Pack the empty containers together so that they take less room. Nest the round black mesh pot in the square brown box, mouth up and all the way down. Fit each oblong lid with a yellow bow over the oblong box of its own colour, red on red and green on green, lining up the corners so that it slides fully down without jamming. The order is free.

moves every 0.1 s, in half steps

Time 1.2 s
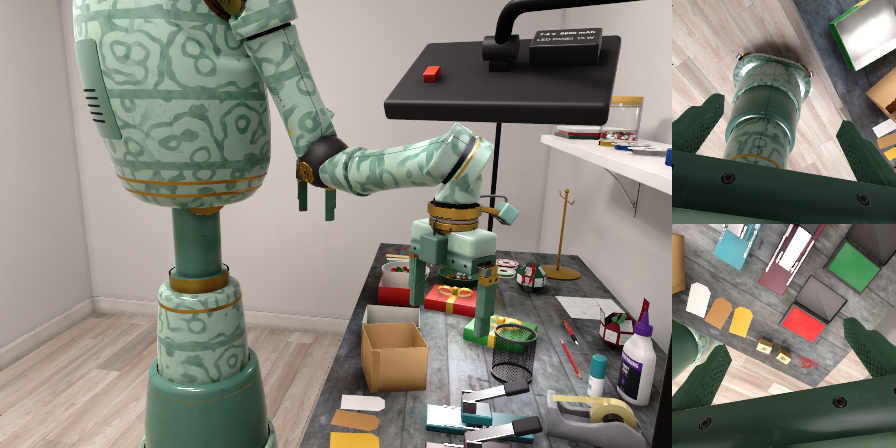C514 R541572412500600500557499418110e497525469 L489566545500600500557500418110e462475601

hold
R500504500e507500506 L500504500
R500514500e518506516 L500514500e498520501
R500528500e527516520 L498530499e497538503
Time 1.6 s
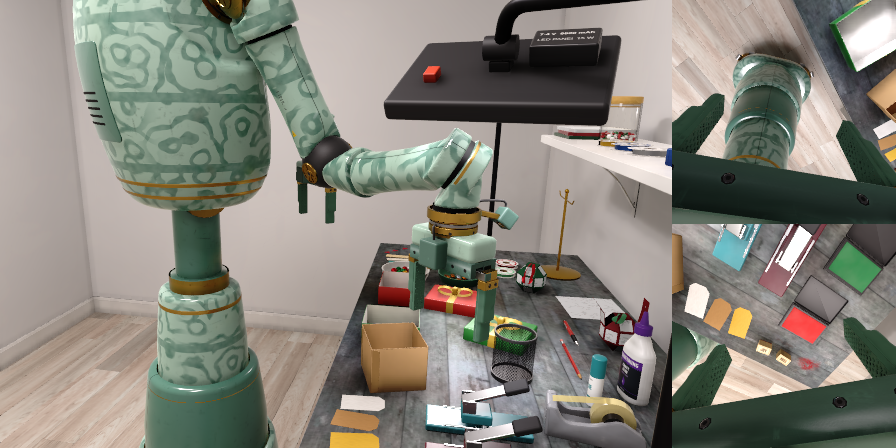C514 R542574412501600500557499418110e498525471 L489569545500600500557500418110e462476601

R499542502e527526520 L498542499e497550503
R500552500e524530517 L500552500e498558501
R500552500e519534514 L500552500e498556501
R498544499e516536511 L500546500e499550502
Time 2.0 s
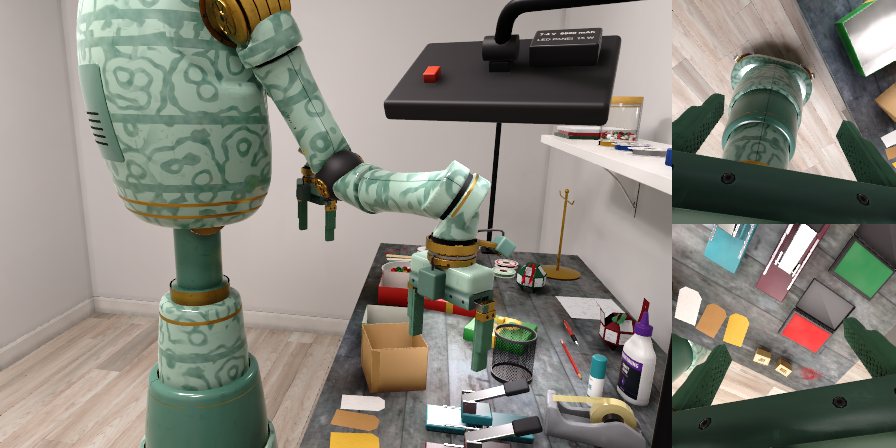C514 R542585412501600500557499418110e503532474 L489579545500600500557500418110e462488601

R498542499e514536508 L500542500e501546504
R500542500e512536508 L498540499e501546504
R502542501e512536508 L498542499e501546504
R500540500e512536508 L500542500e501546504
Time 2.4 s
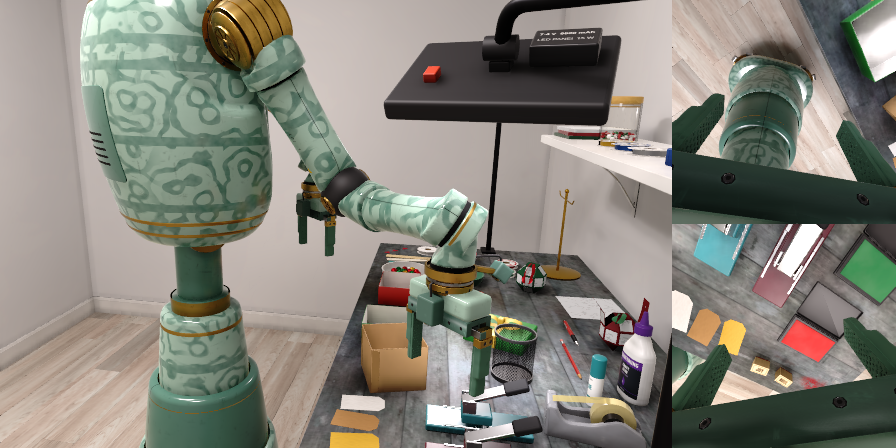C514 R542594412500600500557499418110e506539476 L489589545500600500557500418110e462498602

R498540499e514536508 L499542502e501548504
R498540499e516534509 L500540500e501546504
R500532500e520532510 L500532500e503540505
R502518501e520520510 L500518500e502528507
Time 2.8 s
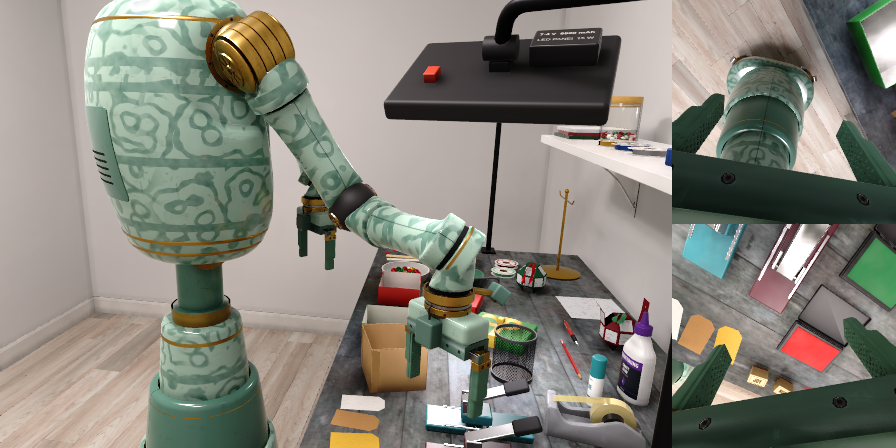C514 R542602412501600499557499418110e509547478 L489596545500600500557500418110e462507603

Re513506506
hold
hold
hold
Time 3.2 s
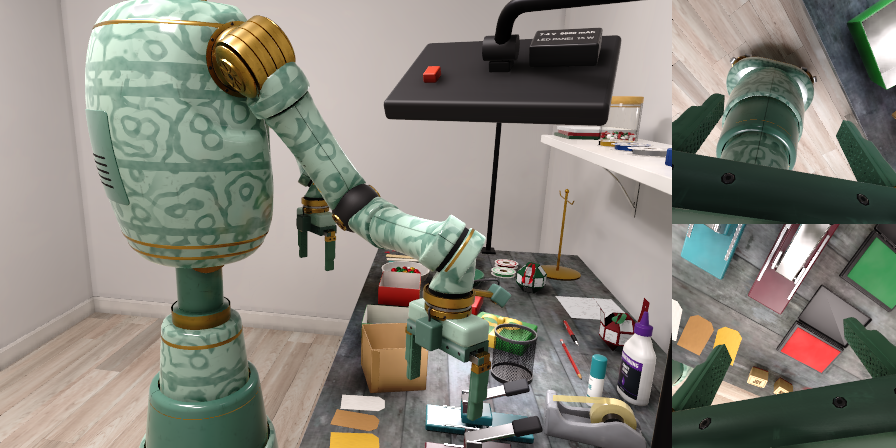C514 R542602412500600499557499418110e511547479 L489596545500600500557500418110e462509604

hold
R514498523501498498500 L486500519
R530494546503498497500 L471498542
R547490568503496497500 L458500567
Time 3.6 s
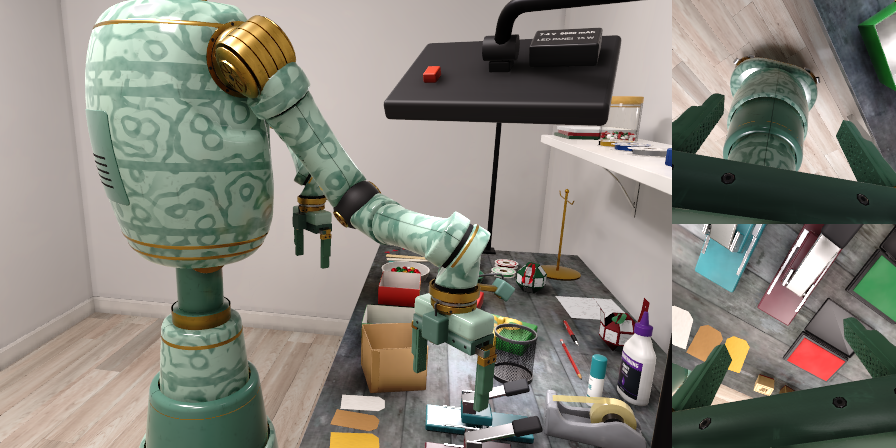C514 R546601418502600501558500418110e512546482 L486596551500600500557500418110e460508607

R557490583503496497500 L447502582
R563490589504496495500 L441500587
R565488590504496495500 L441500587
R565488590504494495500 L441500587
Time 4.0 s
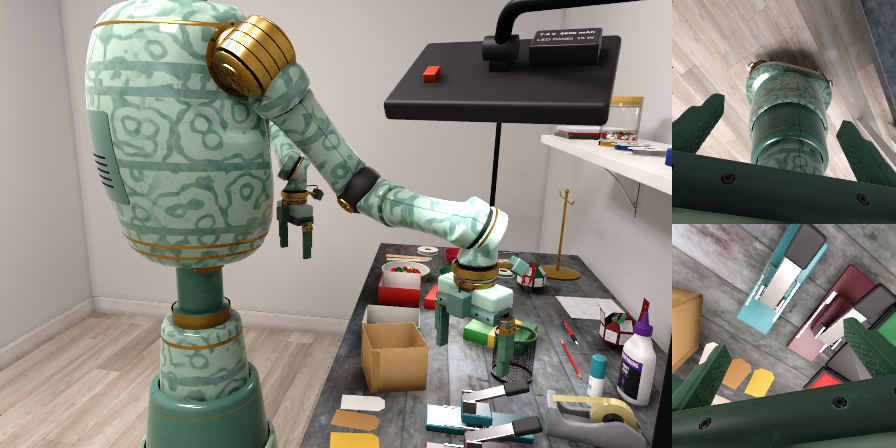C514 R559599437505600503561500420110e513541492 L473596569501600500557499418110e446505622

R565490592506494495500 L441500587
R563490591506496493500 L441500587
R563488589504496493500 L441500587e402486549
R563488589504494495500 L441500587e392492541
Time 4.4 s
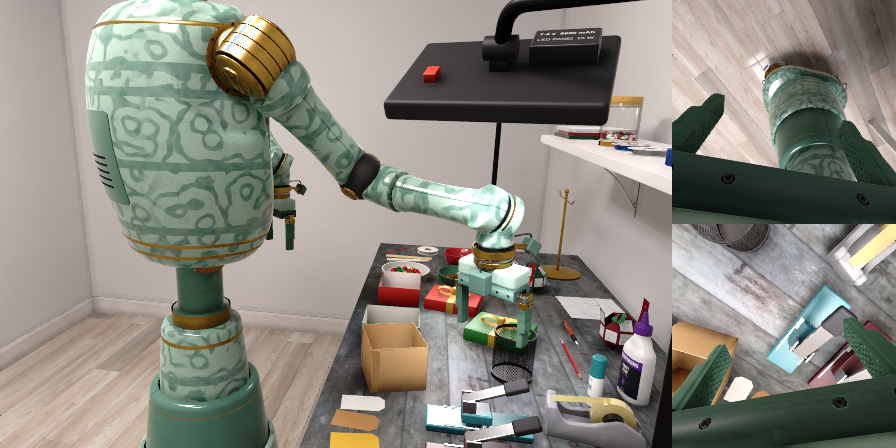C514 R573597457508599507563500423110e513536500 L461596588501600500557499418110e426502634

R565488592506494495500 L444502586e397488532
R565488590506496493500 L449500575e408488521
R562492587504496493500 L459500563e417494513
R553506574504496495500 L470500545e438502505
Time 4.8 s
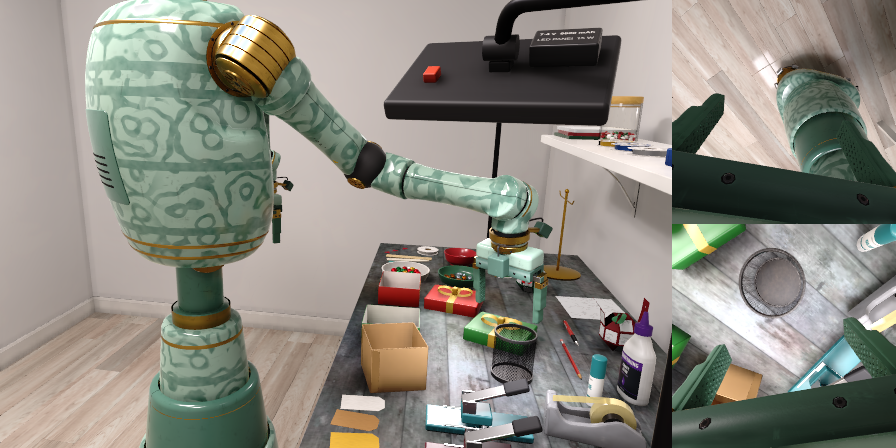C514 R586595476511599510566500425110e516531504 L450596602500600500557500418110e406500639

R543522559 L478500531e462496503
R528530533501498496500 L489500516
R514530515
R503520503
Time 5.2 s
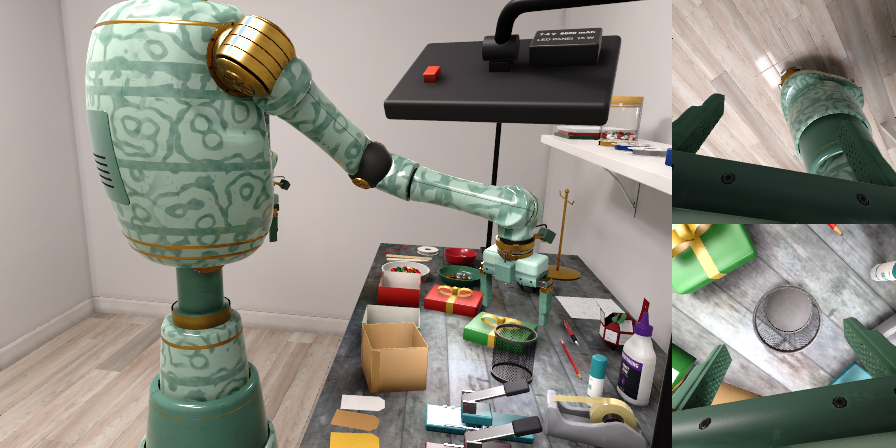C514 R591601483513599511567500426110e518531502 L449596605500600500557500418110e400499639

hold
hold
hold
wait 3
R499498498
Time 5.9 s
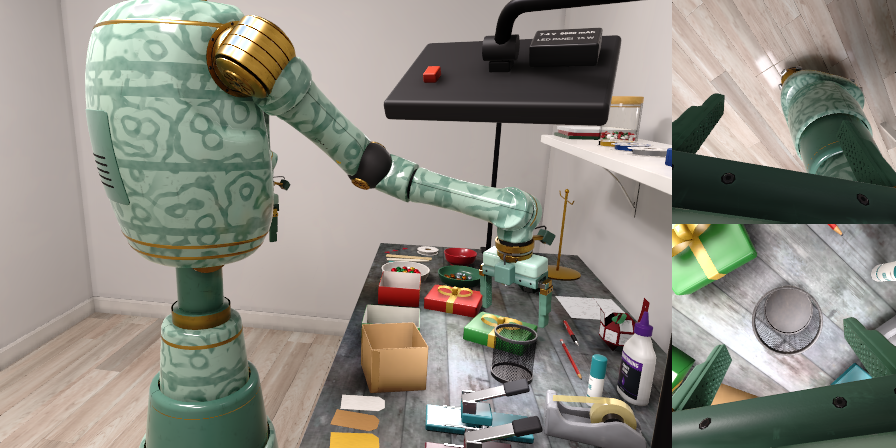C514 R591601483513599511567500426110e518531502 L449596605500600500557500418110e401499639

hold
hold
hold
R502516501
R506534502
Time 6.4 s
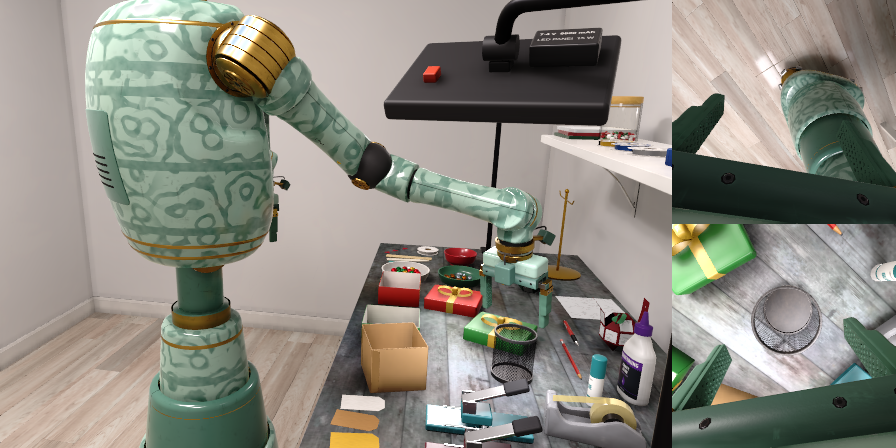C514 R591602483513599511567500426110e518531501 L449596605500600500557500418110e401499639

R506546502
R506548502
R506542502
R505532504
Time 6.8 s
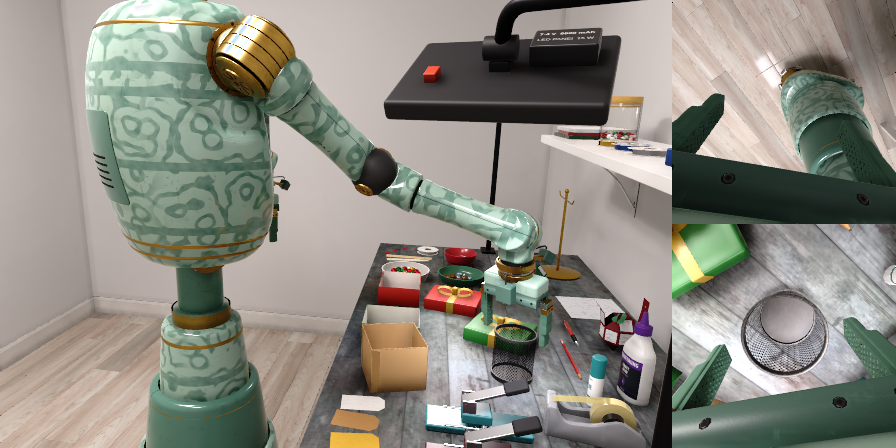C514 R592612483513599511567500426110e520533496 L449596605500600500557500418110e401500639

R503524503
R502518501
R500510500
hold
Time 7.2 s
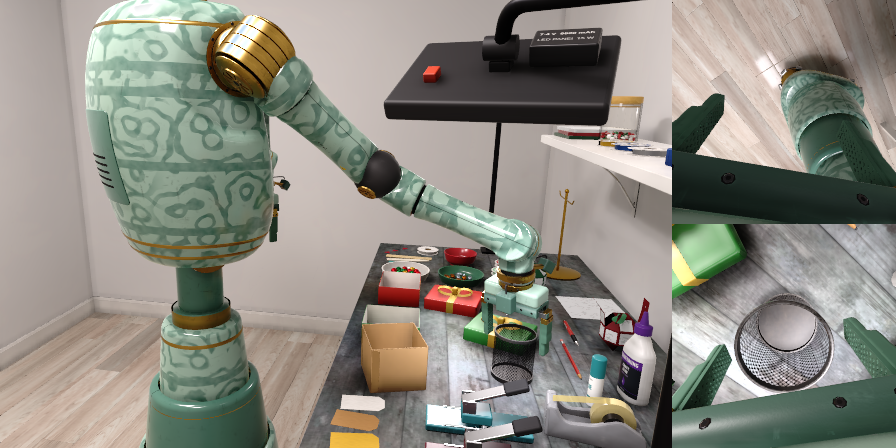C514 R593616483513599511567500426110e521534493 L449596605500600500557500418110e401499639

R500500500
R500500500500500500464
hold
hold
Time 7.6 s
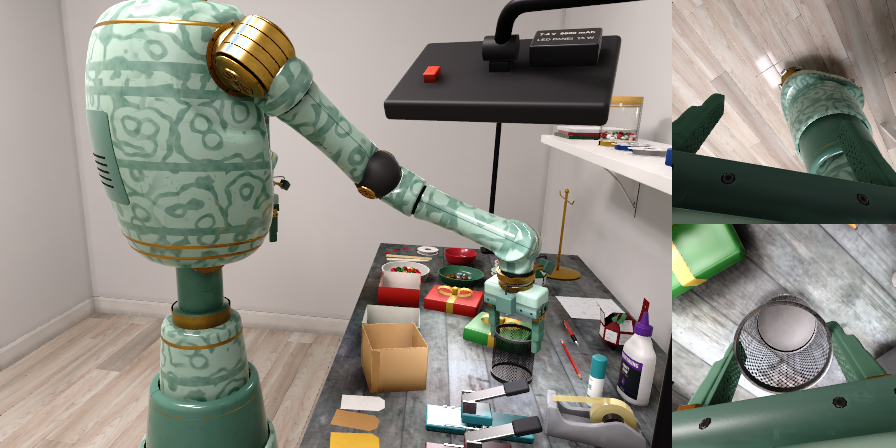C514 R593617483513599511567500426079e521534493 L449596605500600500557500418110e401500639

hold
hold
R500498500500500500494
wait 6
Re495508496
Re489518486
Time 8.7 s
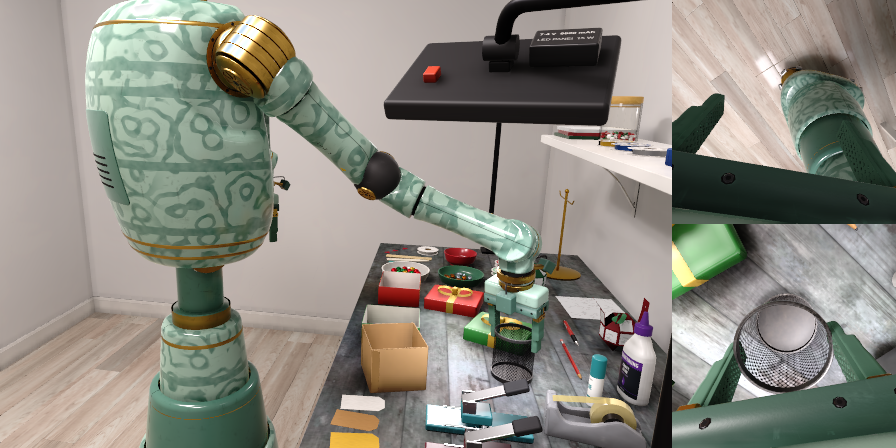C514 R593617484513599511567500426079e521534492 L449597605500600500557500418110e401500639

Re484526477
Re483528472
Re486526471
R500498500e488524469
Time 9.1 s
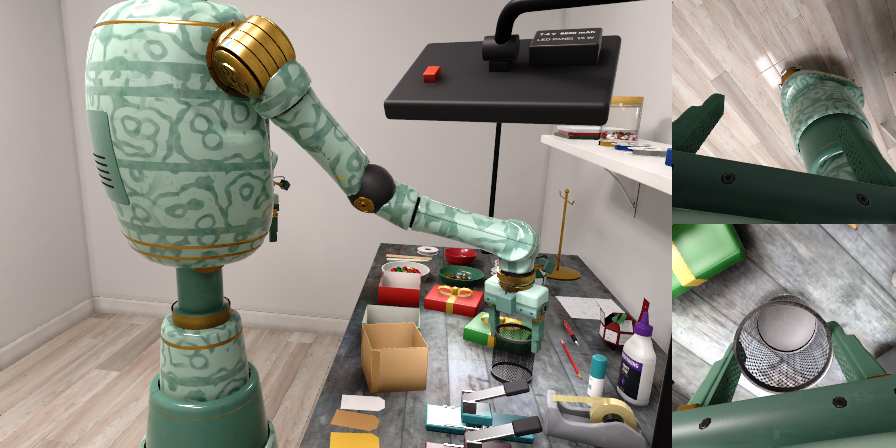C514 R593616484513599511567499426079e518540487 L449596605500600500557500418110e401500639

R501498498e489522466
Re490520464
R499490498e490516470
R499464498e487512486
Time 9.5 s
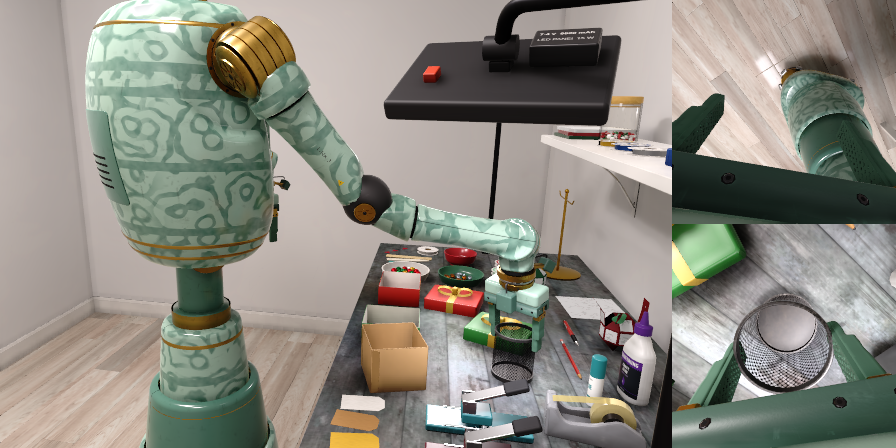C514 R593615484513599511567500426079e516544480 L449596605500600500557500418110e401500639

R500434500e486510498
R500408500e489508501
R496394501e492506498
R484392499e490508491
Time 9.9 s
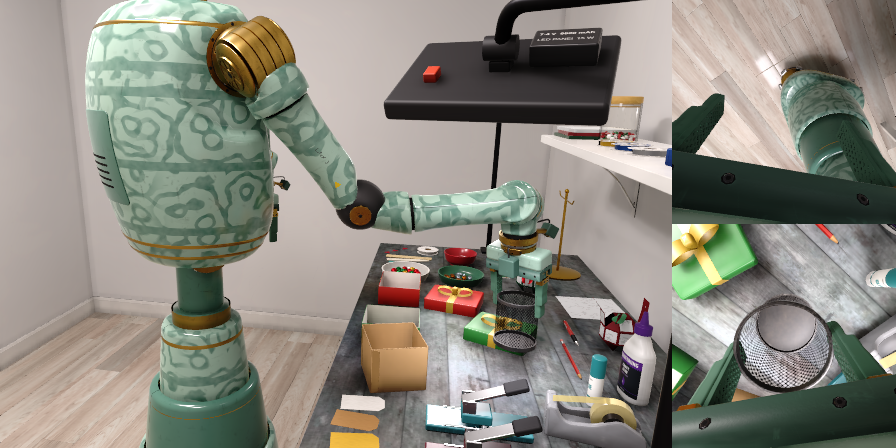C514 R592595484513598511567499426079e513546480 L449596605500600500557500418110e401500639

R461408497499498502500e476520481
R426444495501494502500e448538470
R399476496502492501500e423548465
R387492496500490500500e411546462 L498498499
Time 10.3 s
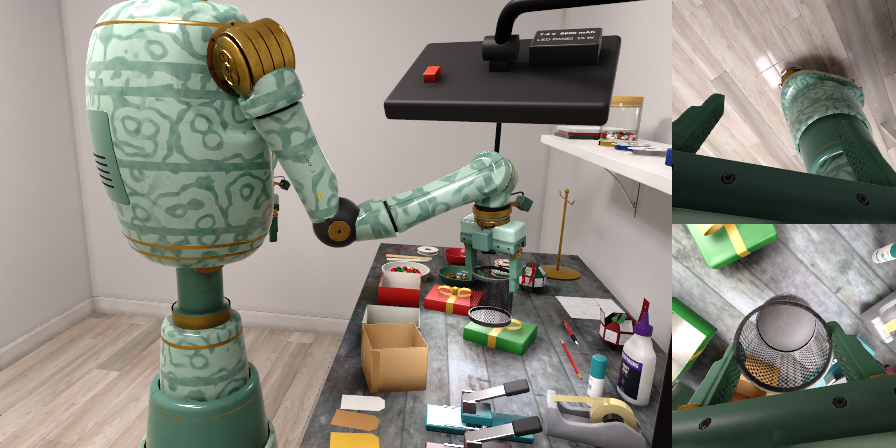C514 R576585483513598512570499429079e502553474 L449596605500600500557500418110e401500639

R385498494499490502500e410538459
R385500494501490502500e411530449
R385500494501492502500e409524446
R385500494499490502500e407516456
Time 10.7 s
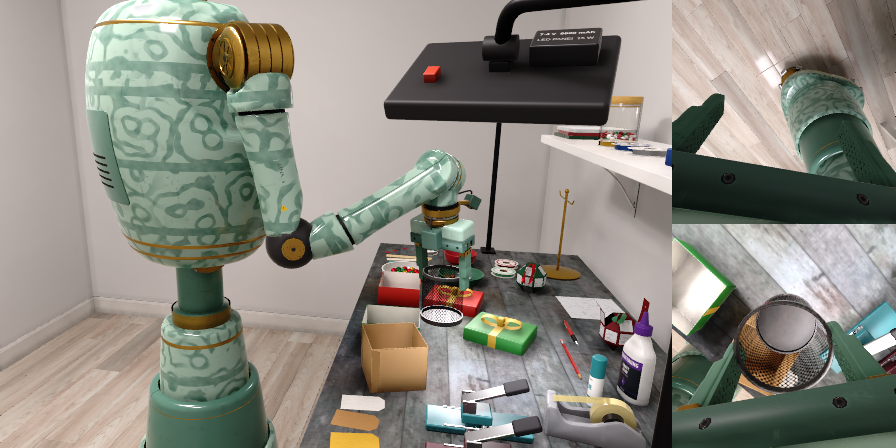C514 R552585482512598513575499434079e482560464 L448596605500600500557500418110e401499639

R391502495499490502500e405508476
R404504495499492502500e410502480
R424510495499494502500e424498488
R454520495e448498501
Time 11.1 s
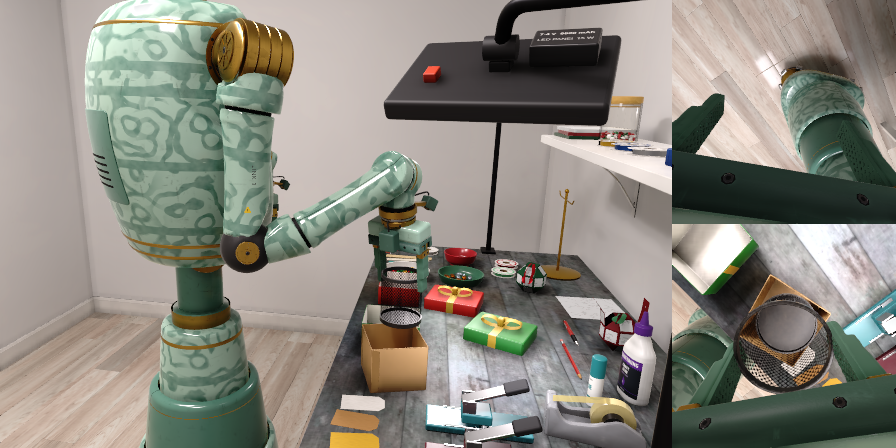C514 R534586482511598514579500439079e464561460 L448596605500600500557500418110e401499639

R480524496e469498506
R494514498
R499504498
hold
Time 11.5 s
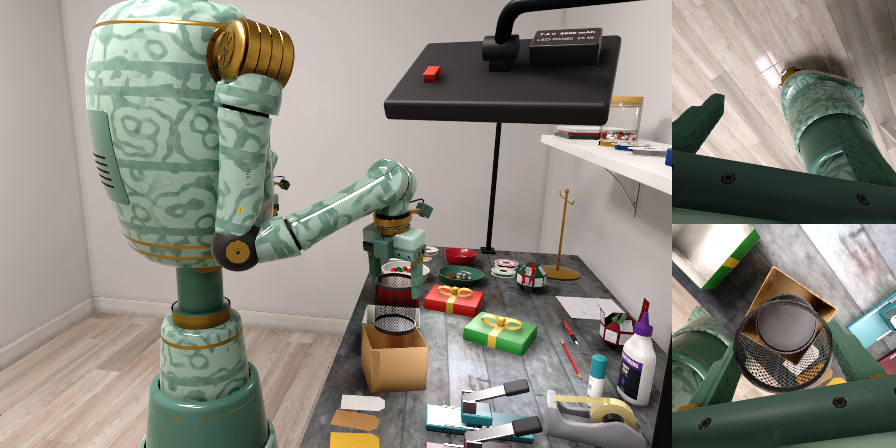C514 R532589481510599514579500439079e459561461 L448596605500600500557500418110e401499639

hold
hold
Re507500477
Re509498461
R500508500e502498473
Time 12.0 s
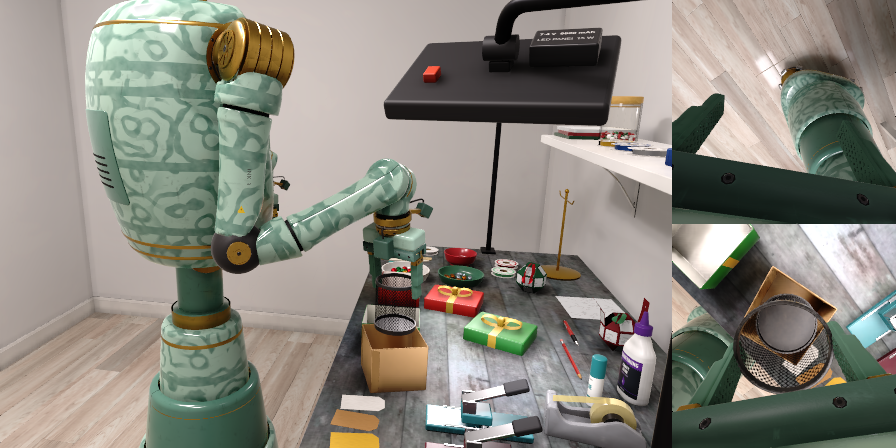C514 R532589481511599513579500439079e460561457 L448596605500600500557500418110e401499639

R498528501e487498509
R496546505500498500500e479500523
R499554504e480498511
R500558500e485498494
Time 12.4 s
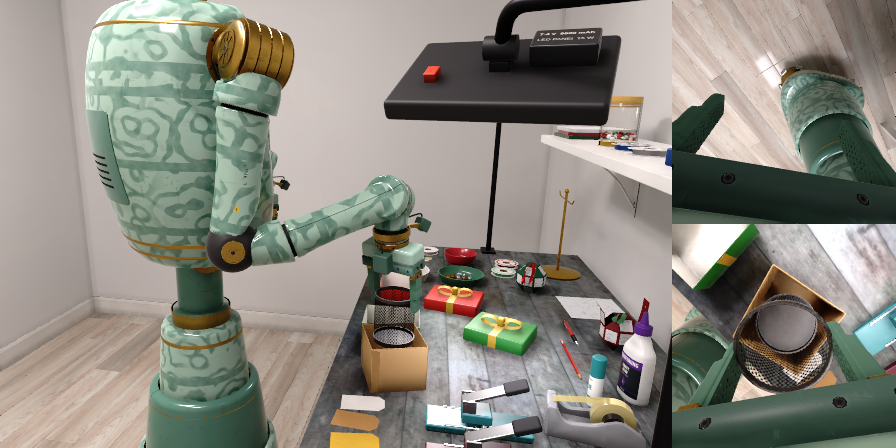C514 R532598482510599513580500440079e457561459 L448596605500600500557500418110e401499639

R501560498e487498494
R499556498e490498499
R498546499e491498502
R500536500e495500494
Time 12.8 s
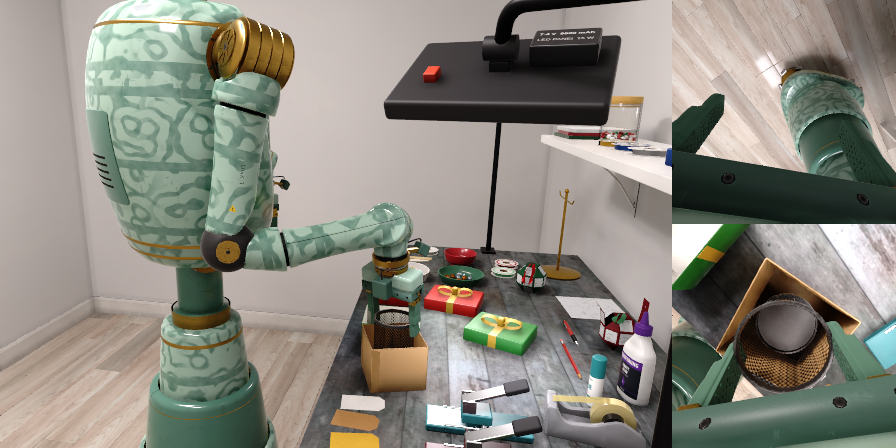C514 R532610482510599514580500440079e455560458 L448596605500600500557500418110e401499639

R500526500e499500489
R501520498e500500492
R498520499e498500501
R498516499e496500505
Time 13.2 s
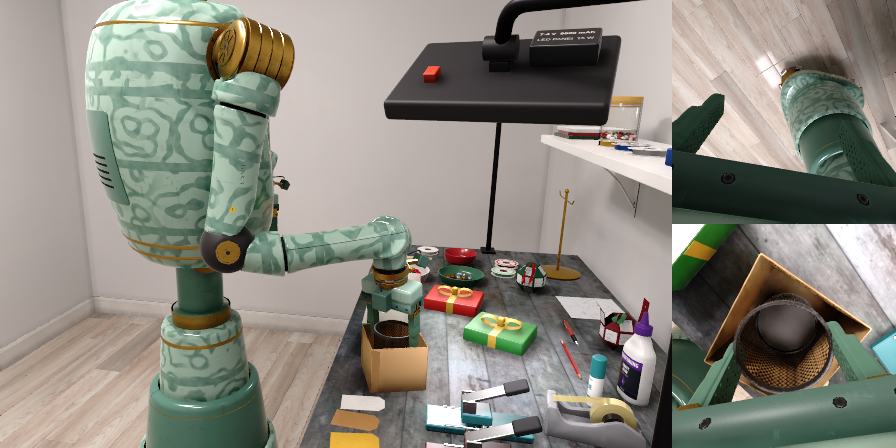C514 R532615482510599514580500440079e456560457 L448596605500600500557500418110e401500639

Re499500504
hold
hold
R500502500500500500510
R500502500500500500508
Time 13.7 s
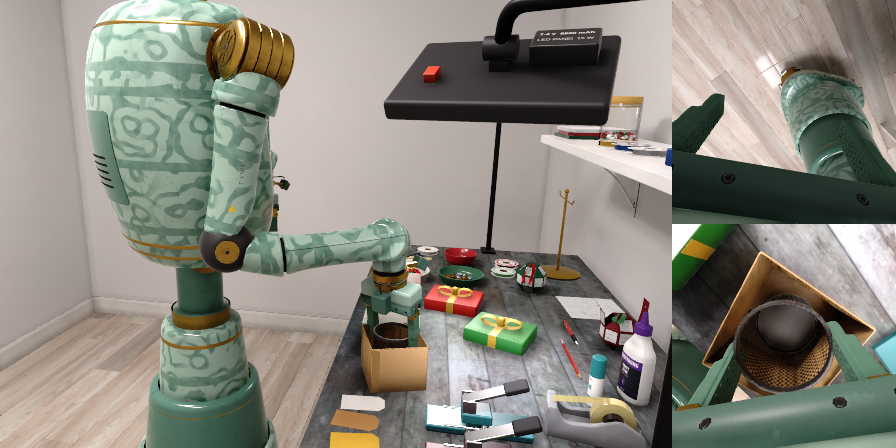C514 R532616482510599514580500440079e455560457 L448596605500600500557500418110e401500639

hold
hold
R500488500
R500464500
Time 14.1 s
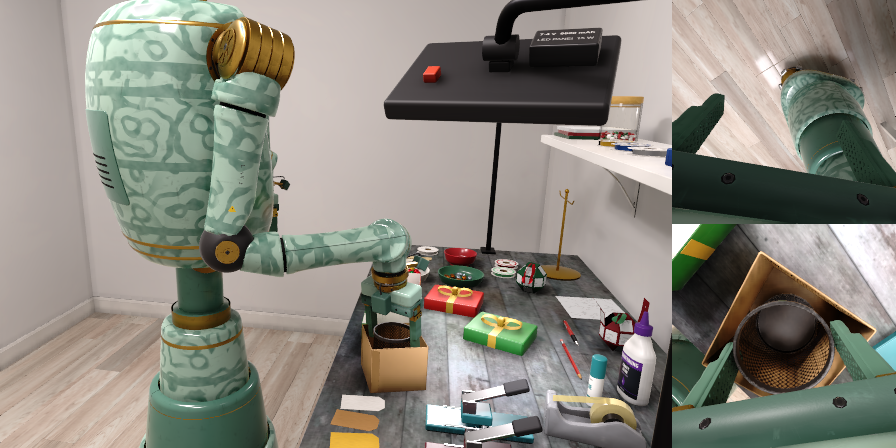C514 R532615482510599514580500439087e455560457 L448596605500600500557500418110e401500639

R500438500e503500497
R501414502
R504408522
R510422553500496500500
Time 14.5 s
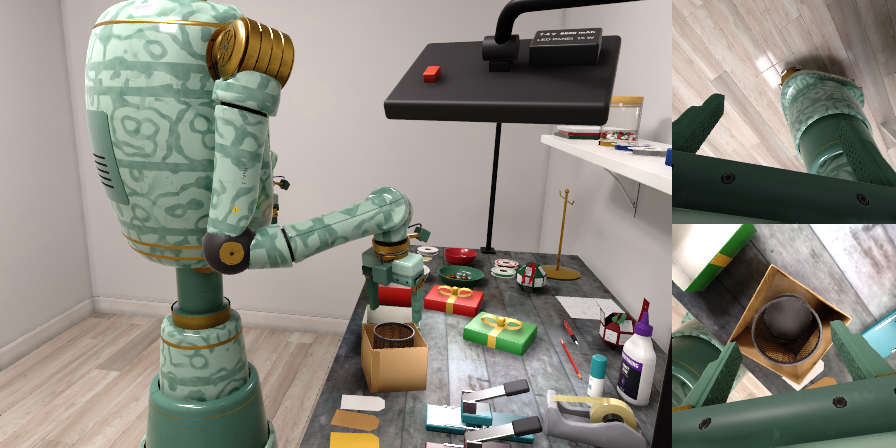C514 R532599484511598514580500440087e458560455 L448596605500600500557500418110e401499639

R516440580
R520456595499494502500e574504519
R521464600499494502500e576502531
R521468600500494500500e571498544
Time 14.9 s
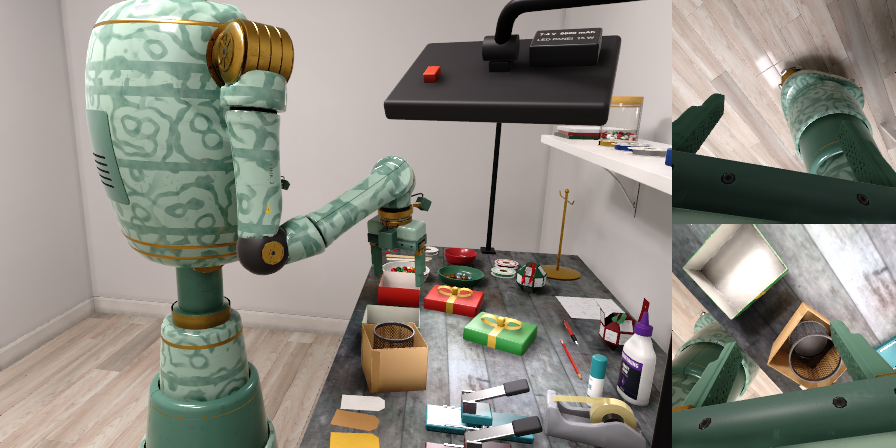C514 R535589502510599513582499443087e473561459 L448596605500600500557500418110e401499639

R520468602502494501500e565496555
R520468604502494501500e564490560
R518468603502494501500
R518466601500494500500
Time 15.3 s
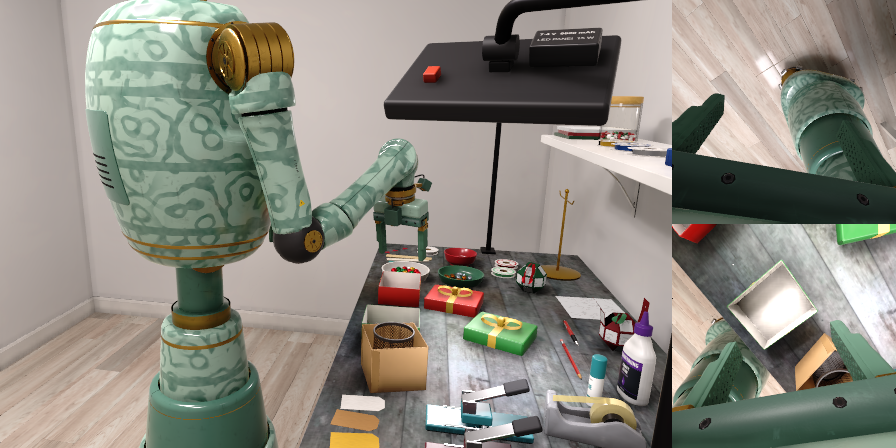C514 R539583524509599514584500446087e486559471 L448596605500600500557500418110e401499639

R518468595500494500500
R517472584502494499500
R511478568
R507484548e517482536
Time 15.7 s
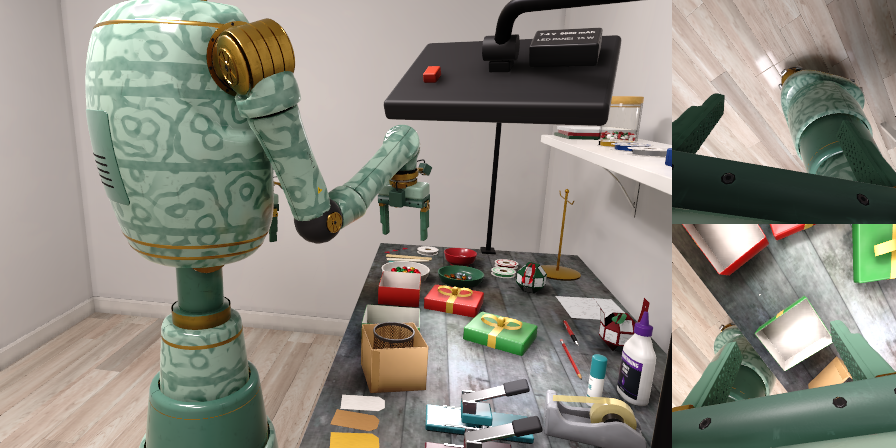C514 R542577542509599514586500449087e493554486 L448596605500600500557500418110e401499639

R504490528500498500500e513488520
R503494511e505496510
Re499500504
hold
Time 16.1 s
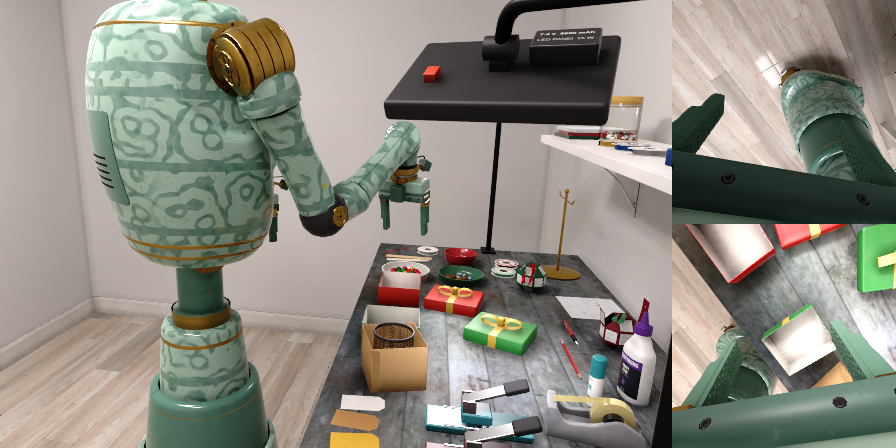C514 R543576546509599514586499450087e495553489 L448596605500600500557500418110e401500639

hold
hold
R505500497499498496500
R514500494496496493500
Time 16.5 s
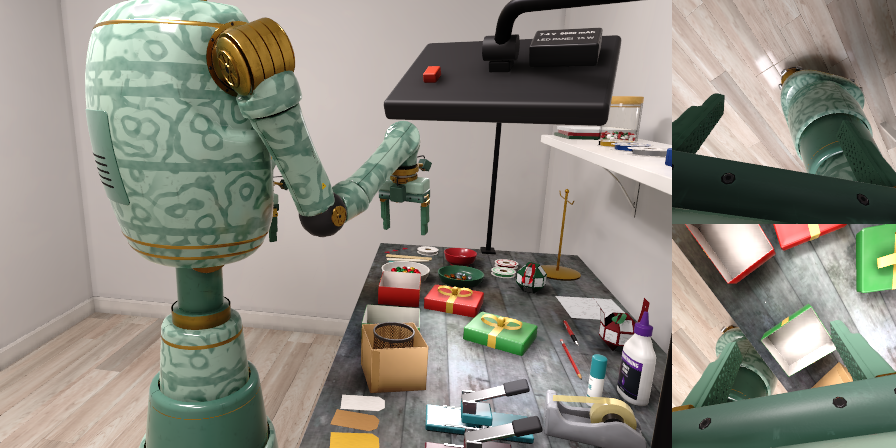C514 R544576546510599514587498450087e495553489 L448596605500600500557500418110e401499639

R524498488489492486500
R535494481485488479500e506496500
R545490476481486474500e503498503
R554486472474482469500e507496504
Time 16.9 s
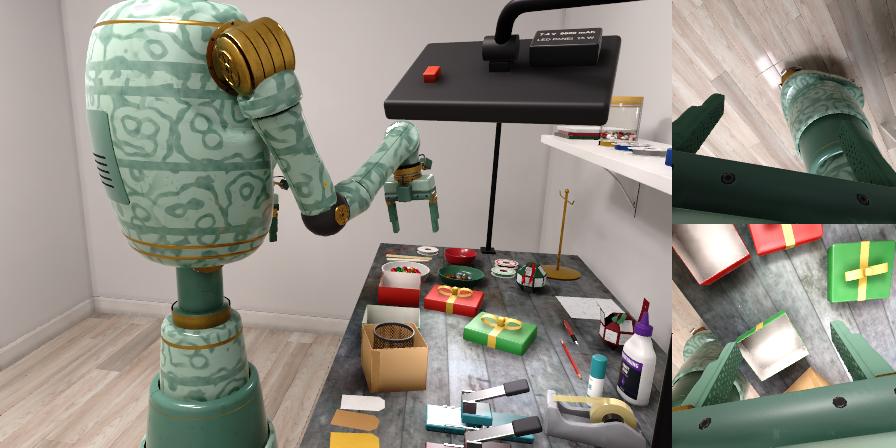C514 R551575542523597505589482458087e496552489 L448596605500600500557500418110e401499639

R564476467467478463500e512494501
R571464463460476459500e515494500
R577450458450474456500e516494503
R580434455443472454500e516492503
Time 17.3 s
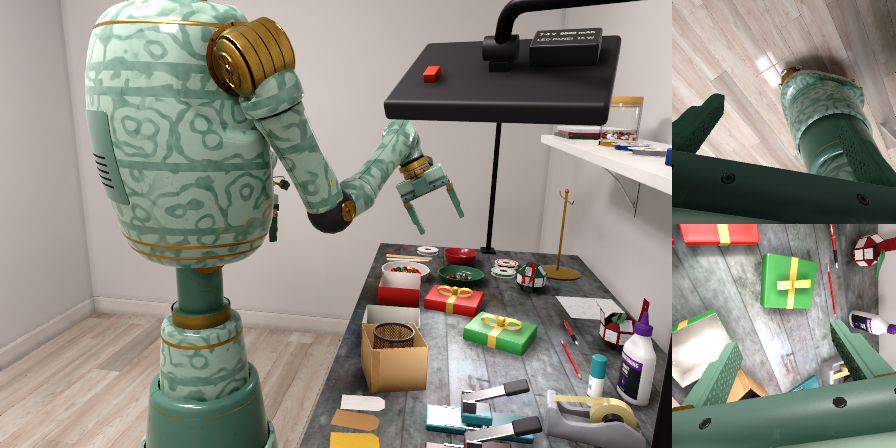C514 R566568535550585485584448484087e500551489 L448596605500600500557500418110e401500639

R578414454433472451500e516490501
R574392455423474450500e519490499
R564372460413478449500e521490500
R550350471402482450500e523488500
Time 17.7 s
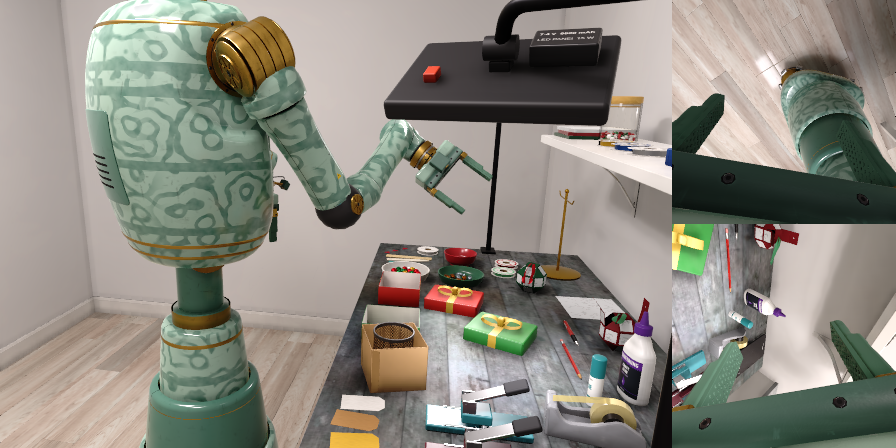C514 R581546526580546461559427534087e504548489 L448596605500600500557500418110e401500639

R532332482394490450500e523486500
R507318498385502450500e525486499
R478310517379514450500e525484499
R447310539378528448500e528484498
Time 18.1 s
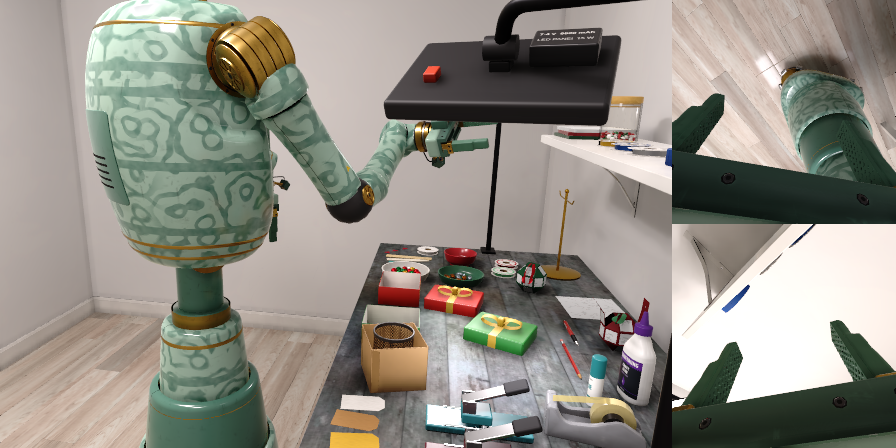C514 R583509525585478452538460584087e509545490 L448596605500600500557500418110e401500639

R415320563376542445500e528482498
R385342585378558439500e528482496
R363372606384574433500e528478496
R345412623395588425500e530478496
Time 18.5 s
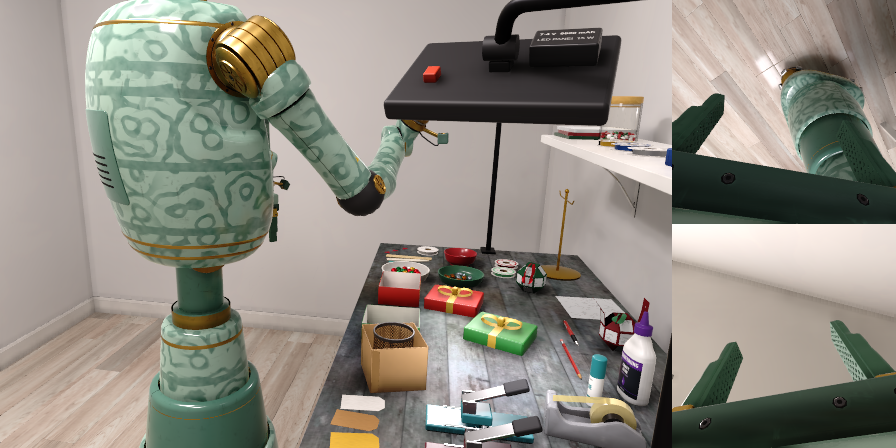C514 R561476542543414475567512573087e514542490 L448596605500600500557500418110e401499639

R334454639406598416500e531476494
R334504647419606406500e531476493
R345552646435608394500e531474493
R365598642451608382500e533474493
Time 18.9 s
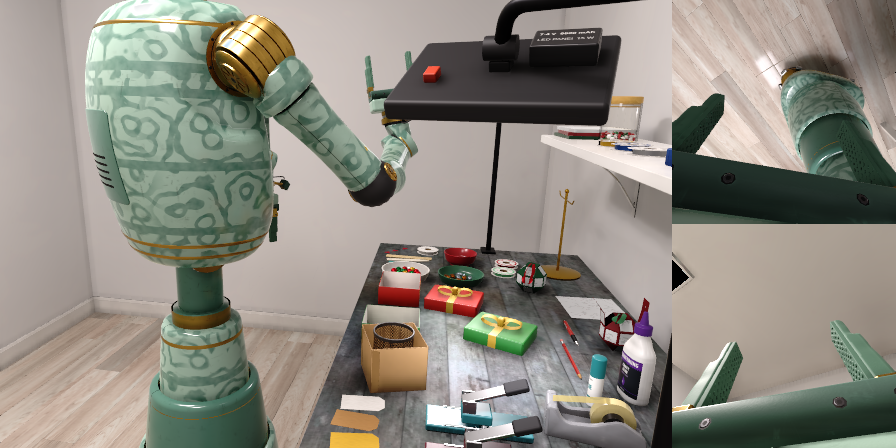C514 R527475571477406524597478504087e519537490 L448596605500600500557500418110e401499639

R389632630467600370500e533470495
R412656614483588358500
R437666594499570346500
R467670571510550336500
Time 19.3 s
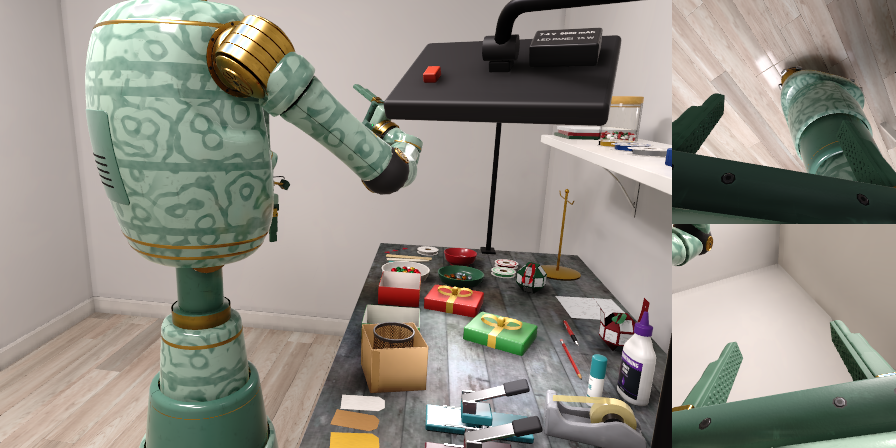C514 R507506595434459563521409463087e525530490 L448596605500600500557500418110e401499639

R504670551518532332500
R540662533522514333500
R570644516522496333500
R588612499514474337500
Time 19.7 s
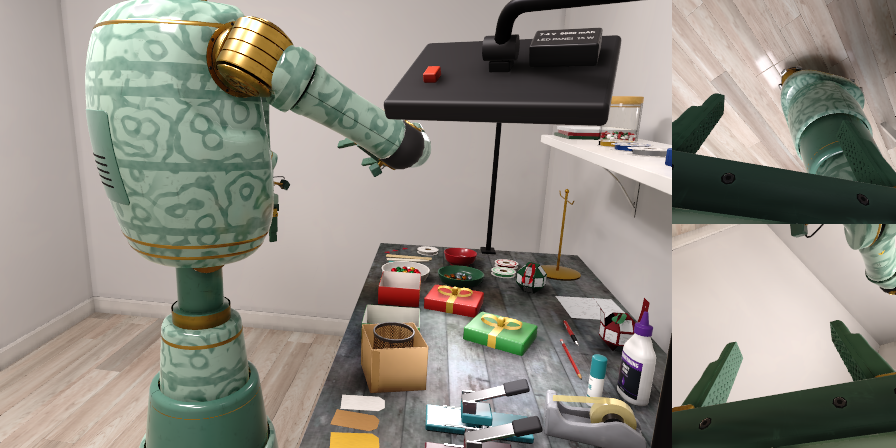C514 R513540603438531572423458451087e532518493 L448596605500600500557500418110e401499639

R578568483501454361500
R553526470484448399500
R531500459471454429500e512392537
R531486453464462444500e504392530
